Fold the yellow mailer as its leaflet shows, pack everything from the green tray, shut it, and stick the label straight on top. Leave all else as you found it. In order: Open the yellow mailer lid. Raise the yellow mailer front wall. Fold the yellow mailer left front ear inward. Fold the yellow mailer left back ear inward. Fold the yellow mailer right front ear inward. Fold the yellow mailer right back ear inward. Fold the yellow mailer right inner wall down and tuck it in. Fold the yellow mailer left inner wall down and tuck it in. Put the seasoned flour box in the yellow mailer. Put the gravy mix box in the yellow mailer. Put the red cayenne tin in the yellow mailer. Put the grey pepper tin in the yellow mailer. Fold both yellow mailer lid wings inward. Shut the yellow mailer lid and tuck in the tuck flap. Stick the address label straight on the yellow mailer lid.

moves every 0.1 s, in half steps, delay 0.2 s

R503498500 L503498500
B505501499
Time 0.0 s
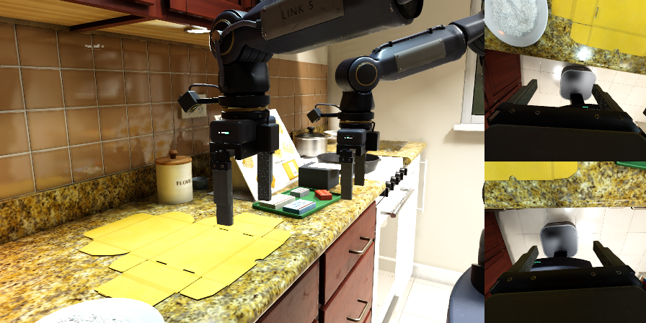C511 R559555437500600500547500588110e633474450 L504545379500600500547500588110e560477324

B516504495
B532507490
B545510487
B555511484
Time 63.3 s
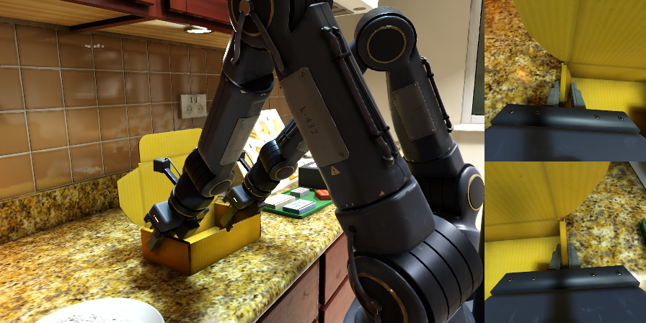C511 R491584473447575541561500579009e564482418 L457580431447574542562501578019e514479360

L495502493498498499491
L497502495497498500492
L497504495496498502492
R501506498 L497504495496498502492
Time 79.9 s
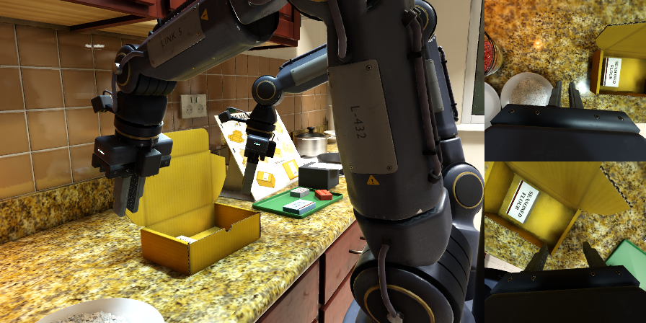C511 R505561468475597500499500600069e589473451 L454551397473594522562500578013e525476332

R555496559500462500500
R558494559500460500500
R556494557500460500500
R558494559501460498500
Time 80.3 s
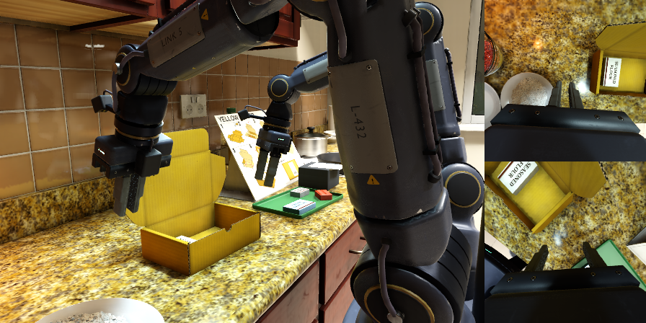C511 R516560481476597493472500596069e597474458 L455551397473594522562500578013e525476332

R556494554501462498500
R559494554500462500500
R559496554500460500500
R557508553500460500500
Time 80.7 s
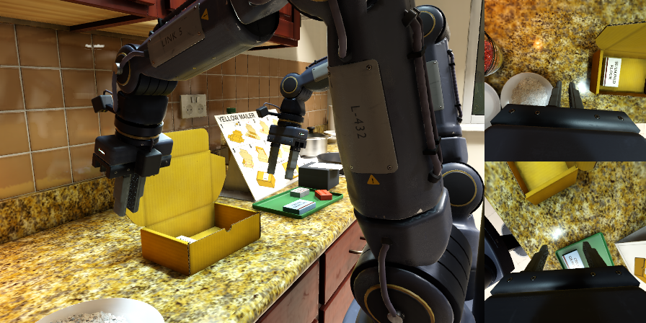C511 R527559492480597487446500584069e602475461 L455551397473594522562500578013e525476332

R553526549500464500500
R547554544501474498500e474508515
R537572536503486500500
R522556518
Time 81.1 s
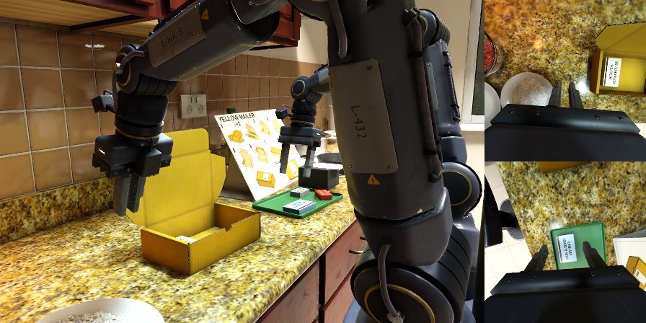C511 R538562503483597481426500568069e602476465 L455551397473594522562500578013e525476332

R511522506500500500500
hold
hold
hold
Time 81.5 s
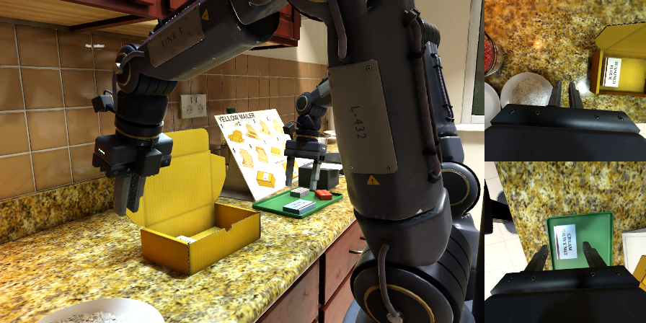C511 R542572507484597481424500565069e598477467 L455551398473594522562500578013e525476332

hold
R500498497
R498498496
hold
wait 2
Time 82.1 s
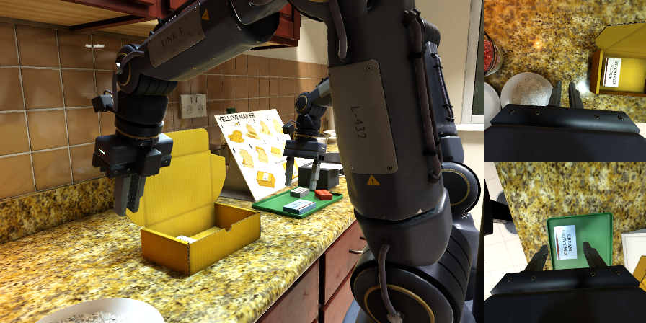C511 R542571507484597481424500565069e598477467 L455551397473594521562500578013e525476332

R502522501500500500495
R502544504
R500554503
R500548503
R501542498
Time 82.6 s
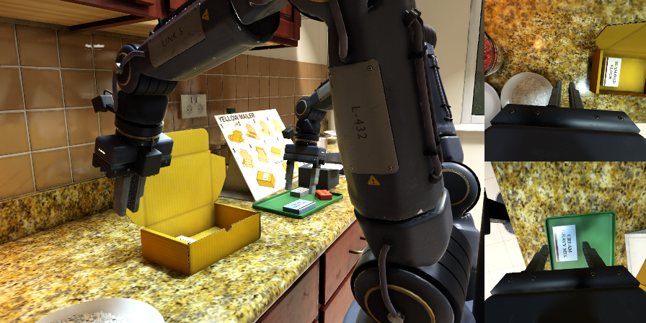C511 R542576507485597481424501565064e595478469 L455551397473594522562500578013e525476332

R501534498502498501480
R503518497
R507508495
hold
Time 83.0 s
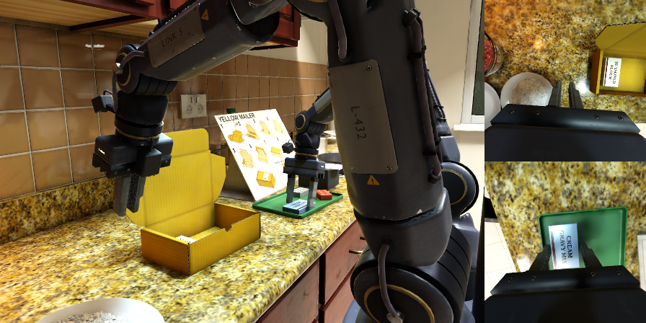C511 R542585508484597481424500565055e591480472 L455551398473594521562500578013e525476332

hold
hold
R505464497
R504422495500504500500
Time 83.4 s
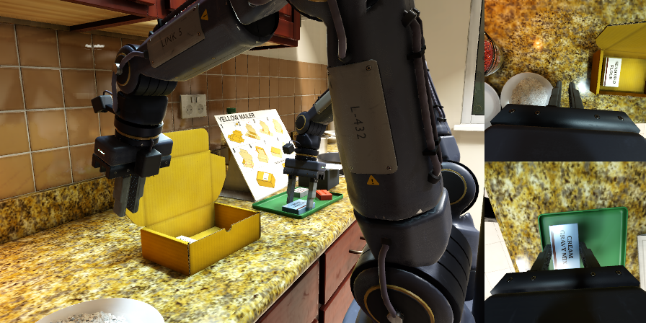C511 R542585508484597481423500564054e592480472 L454551397473594521562500578013e525476332

R499408494500518500500
R496432492498532499500
R489450488500538500500
R483458483500540500500
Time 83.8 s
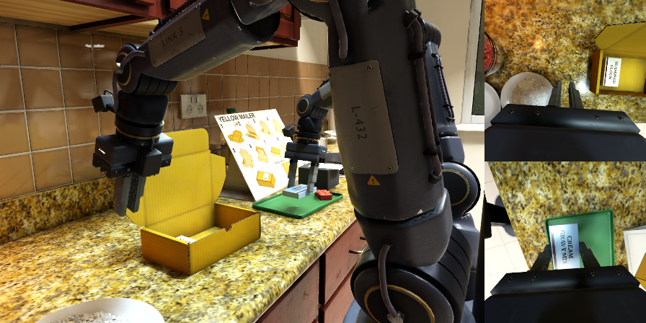C511 R542572507483597483429500570054e598477467 L455551397473594522562500578013e525476332

R478466474500540500500
R470472467500540500500
R467482465500540500500
R465490463500540500500
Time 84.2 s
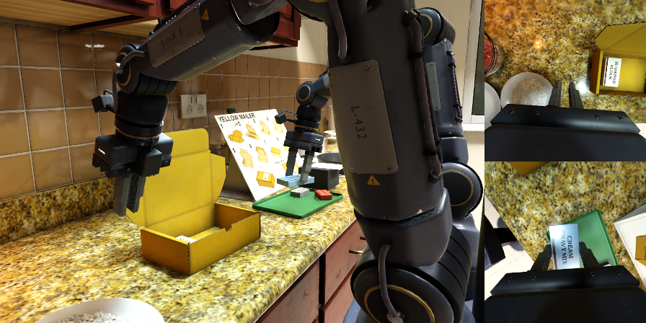C511 R538564503479597488452500588054e604475463 L455551398473594521562500578013e525476332

R467496462499540502500
R465496463499540502500
R464498462500540500500
R465498463500540500500
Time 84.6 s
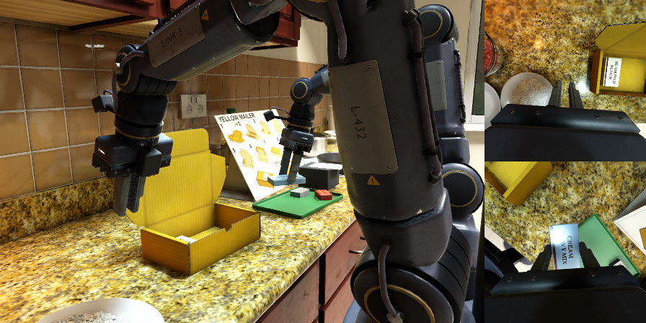C511 R530562495476597495479500598054e606474461 L455551397473594521562500578013e525476332

R465498463500540500500e481494482
R465498463500540500500
R467498462500540500500
R465498463500542500500
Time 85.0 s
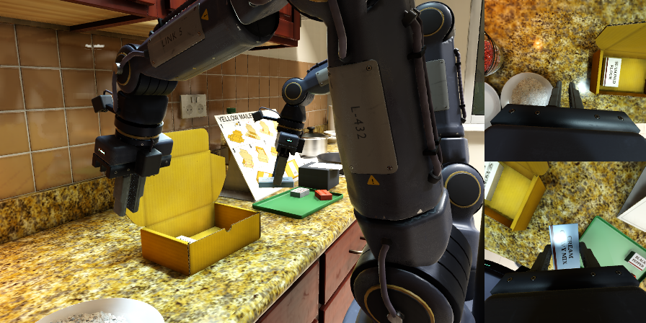C511 R523562488476597502507500600054e603474458 L455551397473594521562500578013e525476332

R465498463499540502500
R464498462499540502500
R465500463500540500500
R463500464500540500500
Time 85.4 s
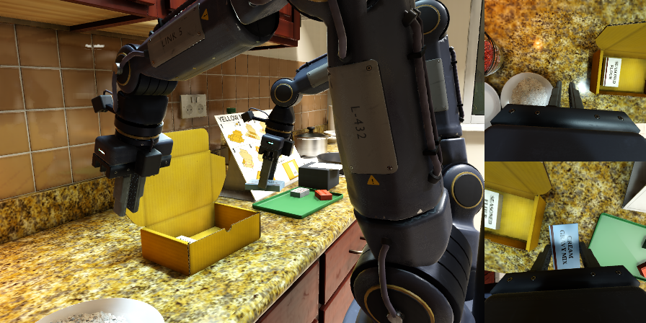C511 R515562481477597508535500594054e597473454 L455551397473594521562500578013e525476332

R456500456502534501500
R447502448502526501500
R433504437500514500500
R424508429
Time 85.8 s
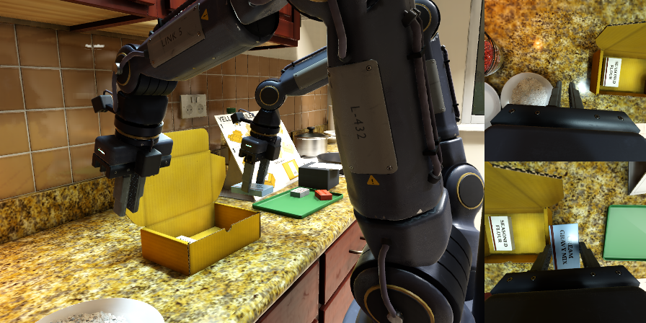C511 R506562472480597514558500581054e589473448 L455551397473594521562500578013e525476332

R420522428
R425534437
R451528459
hold
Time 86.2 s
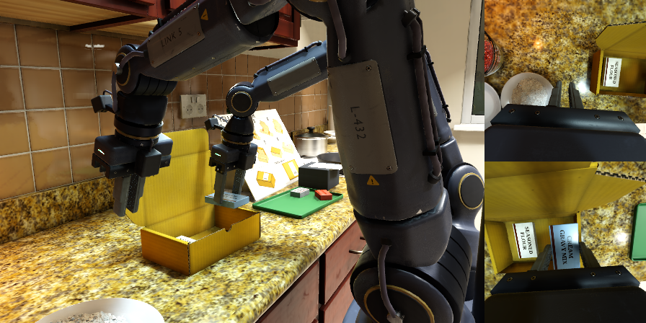C511 R491566458482597515561500579054e575476439 L454551397473594522562500578013e525476332

R503498500
hold
hold
hold
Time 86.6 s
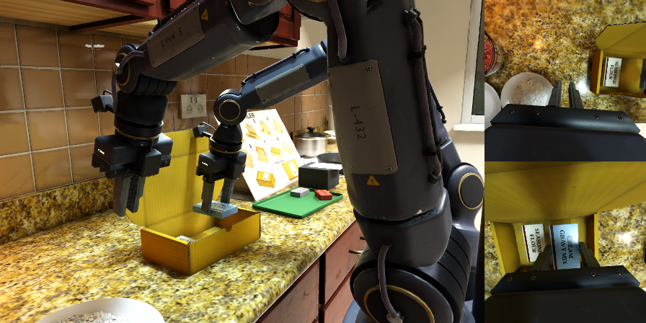C511 R486568455481597515561500579054e568479436 L455551397473594522562500578013e525476332

R503498503
hold
R503498503
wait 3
R504524501e488506490
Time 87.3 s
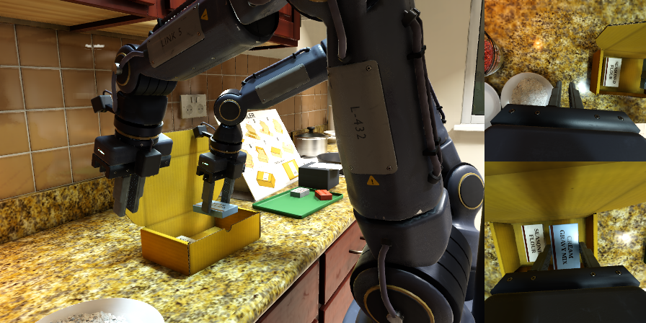C511 R486568455481597515561500579054e568479436 L454551397473594522562500578013e525476332

R503550503e478512489
R502564501e471516494
R503558500
R503548500
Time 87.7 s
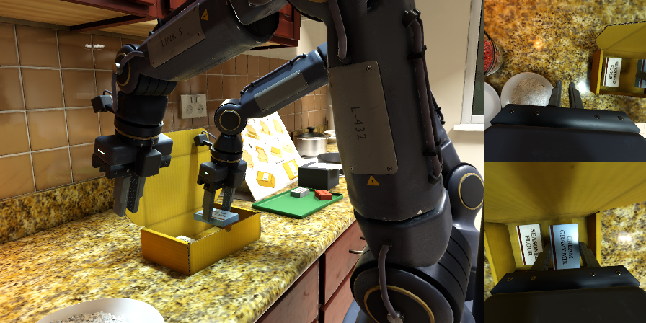C511 R486575455481597515561500579054e566480435 L454551397473594522562500578013e525476332

R503538500500500500510
R503522500500500500509
hold
hold
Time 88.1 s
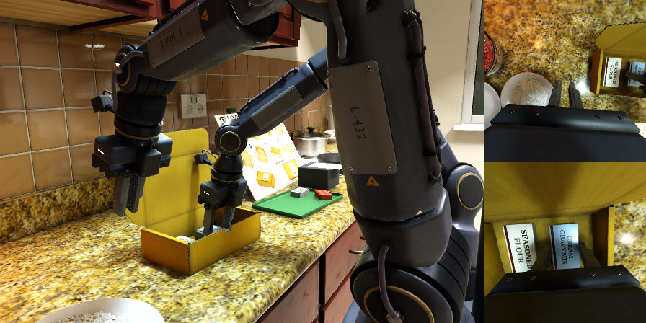C511 R486585455481597515561500579054e561482435 L454551397473594522562500578013e525476332

hold
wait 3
R509454495
R519412490
R528392495
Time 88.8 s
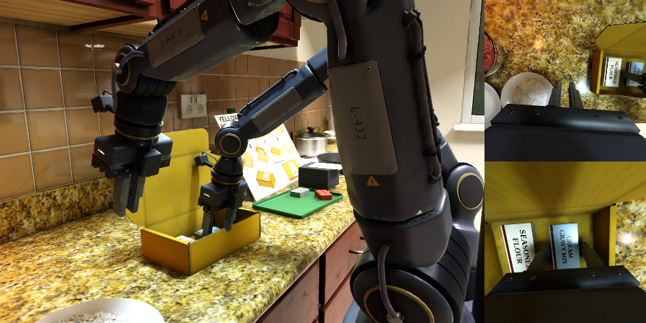C511 R486585455481597515561500579063e561483435 L454551397473594522562500578013e525476332

R539402509500502500497
R553430539500506500500
R568458565500512500500
R576482581500518500500
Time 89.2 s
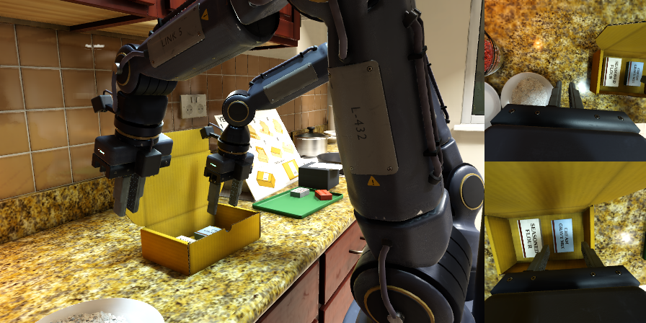C511 R491567455481597515561500579063e573476436 L455551397473594522562500578013e525476332

R577490585500522500494
R577496585501524498500
R579496586501526498496
R577496585500526500500
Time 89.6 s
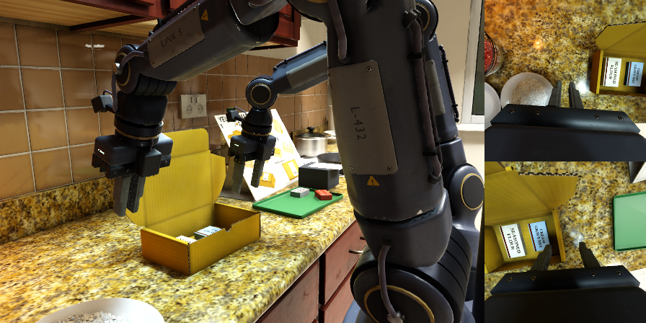C511 R505561470482597517570501572054e586473443 L454551397473594522562500578013e525476332

R576496584500526500500
R579498584500526500500e539498519
R577498582501524498500
R577498582501524498500
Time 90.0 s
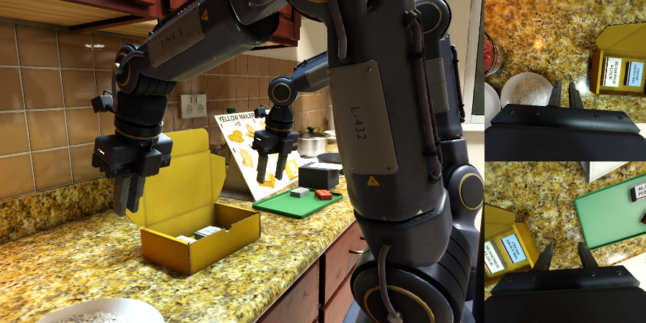C511 R521560487486597519582500558050e596472449 L455551397473594522562500578013e525476332

R576498584500526500500
R576498584500526500500
R576498581501524498500
R576498581501524498500
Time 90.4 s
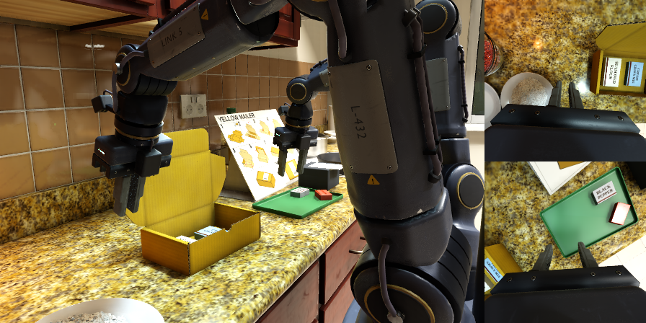C511 R537560505490597522591500542050e604472453 L455551397473594522562500578013e525476332

R577500582502524501500
R574514580500524500500
R569530573500524500500
R557558560501516498500
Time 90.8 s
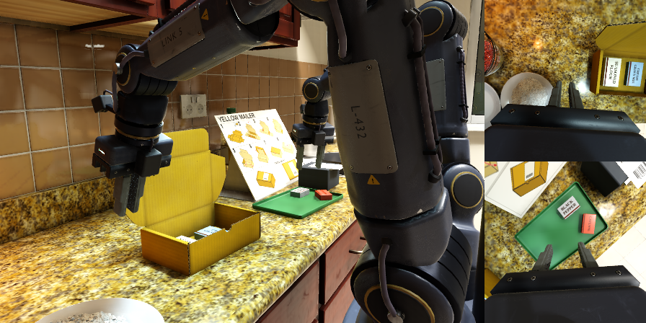C511 R552560522494597523597500526050e606473456 L455551397473594522562500578013e525476332

R541574542
R522556521
hold
R501500498502500501500
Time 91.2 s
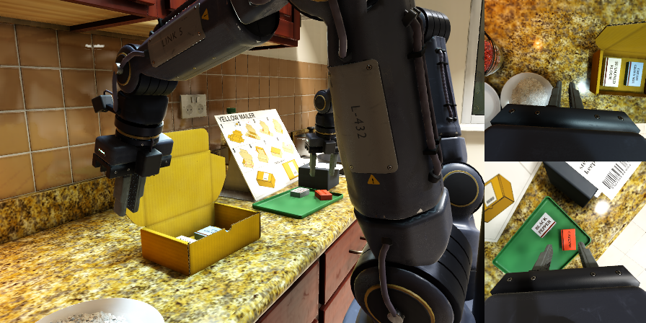C511 R563571535497597524599500515050e598475461 L455551398473594522562500578013e525476332

hold
R501502498500500500503
R503526497500502500500
R503552497500504500500
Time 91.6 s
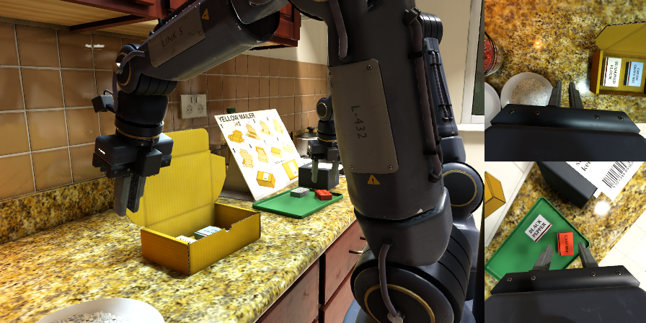C511 R565574536496597524599500515050e596475462 L455551397473594522562500578013e525476332

R504560498
R503550500
R504528498
hold
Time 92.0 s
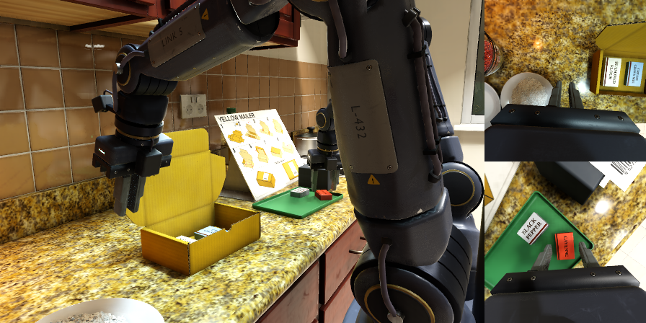C511 R565583536497597524599500513053e591477465 L455551398473594521562500578013e525476332

hold
R501498498500500500474
hold
hold
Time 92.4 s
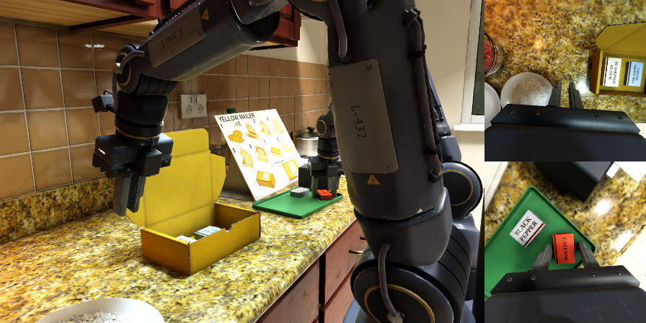C511 R565586536497597524599500513053e589478466 L455551397473594521562500578013e525476332

hold
hold
R501498498
hold
hold
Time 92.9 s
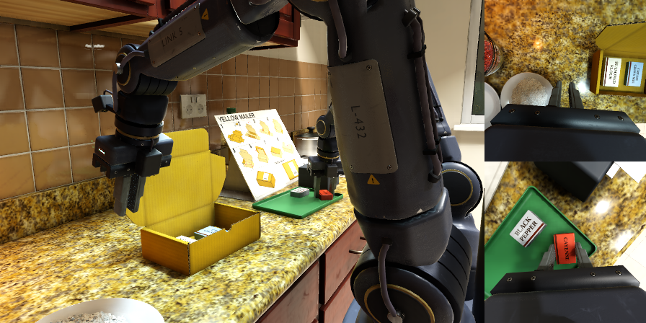C511 R565586536497597524599500513037e589478466 L455551398473594521562500578013e525476332

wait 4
R500498497
hold
hold
hold
R503452497
R499408494
R488388483502496501500
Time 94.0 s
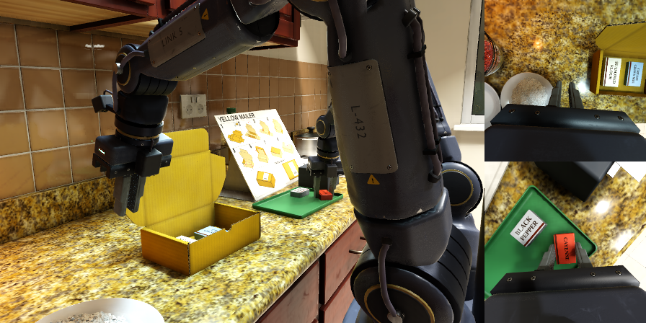C511 R565586535497597524599500513037e589478466 L455551398473594521562500578013e525476332

R474400468500490500500
R451430446500482500500
R435462428500474500500e528494479
R425484415500470500500e513496482
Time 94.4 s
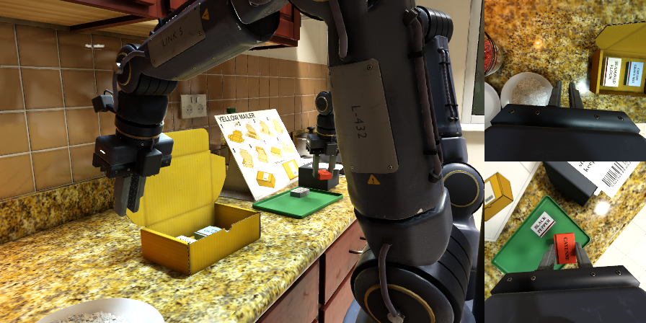C511 R562567532496597524599500516037e602474459 L455551397473594521562500578013e525476332

R422494412500470500500e502496486
R421498411500470500500
R422498412498470499500
R422496412499470502500
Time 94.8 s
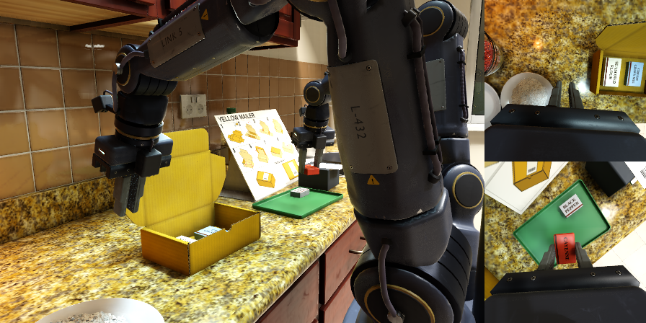C511 R548562517492597523594500535037e606473455 L455551397473594521562500578013e525476332

R425498412499472502500
R425498412499472502500
R424498413500470500500
R423498415500470500500
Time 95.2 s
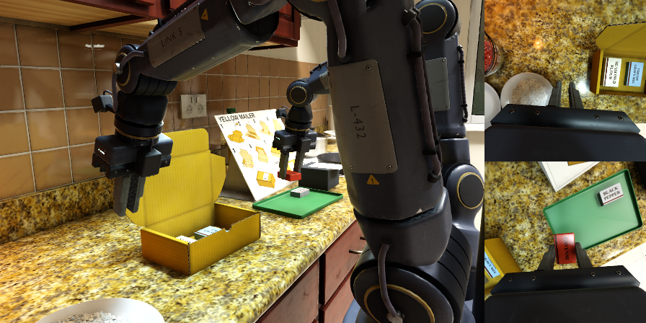C511 R532562499487597521585500553037e602472452 L455551397473594521562500578013e525476332

R424498416499472502500
R423500415499472502500
R424500416499472502500
R424500416500480500500e441510461
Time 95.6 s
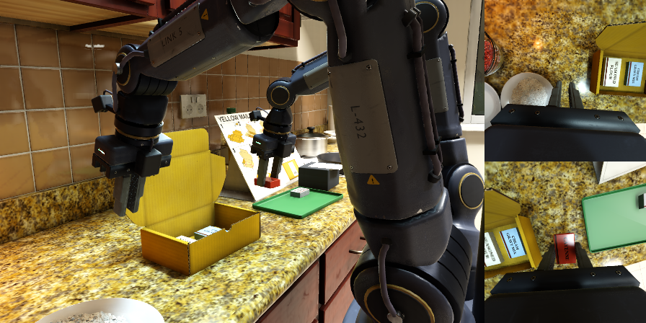C511 R515562481484597518572500570037e592472447 L454551397473594521562500578013e525476332

R423500415e436514452
R424502416
R426502417
R424502419
